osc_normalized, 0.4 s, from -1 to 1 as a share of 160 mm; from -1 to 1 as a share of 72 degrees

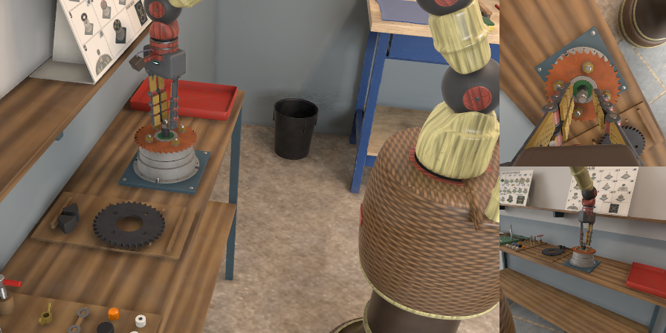R 688 -16 147, 0 0 -100, -86 51 0, 32. Base. Camera 373 1166 800, 7 -84 -54, -99 -12 6

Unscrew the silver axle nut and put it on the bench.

[-0.001, 0.001, -0.004, 0.000, 0.000, 0.000, 0.85, 0.000, 0.000, 0.000]
